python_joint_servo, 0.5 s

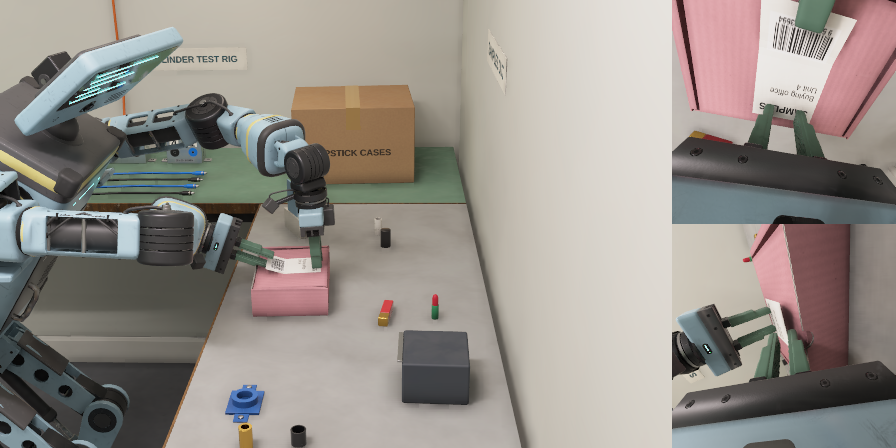R joints 125 12 -108 119 18 -98 22, 540 4 76, 93 4 -37, -37 -1 -93, 12. L joints 138 -1 -114 51 114 -79 50, 644 10 73, 7 0 -100, -4 100 0, 28. Torso joints 311. Base. Camera 794 -1712 818, -6 93 -36, 100 5 -2
right.servo_j([2.177, 0.206, -1.890, 2.082, 0.309, -1.715, 0.377])
right.gripper.move(0.012)
left.servo_j([2.402, -0.026, -1.987, 0.891, 1.982, -1.376, 0.873])
left.gripper.move(0.028)
torso.move(0.311)
base.move(0.000, 0.000, 0.000)

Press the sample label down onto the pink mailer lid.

right.servo_j([2.202, 0.212, -1.882, 2.160, 0.352, -1.765, 0.397])
right.gripper.move(0.016)
left.servo_j([2.404, -0.028, -1.986, 0.888, 1.982, -1.378, 0.872])
torso.move(0.307)
